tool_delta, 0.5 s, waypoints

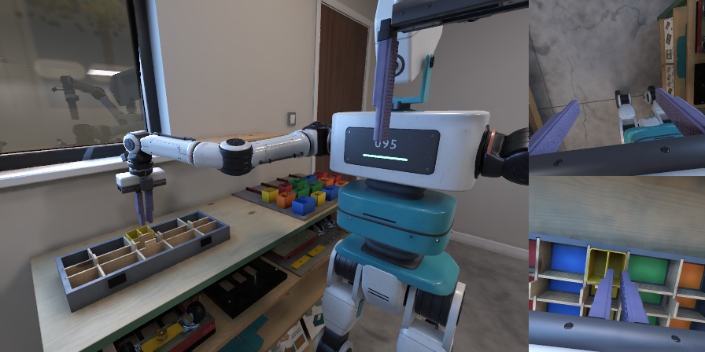R -393 339 733, -10 99 9, 70 1 71, 13. L 203 30 275, 0 100 0, -72 0 70, 128. Base. Camera 443, 0 26 97, 100 2 0

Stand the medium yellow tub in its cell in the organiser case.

R481683488499500500504 L500500500
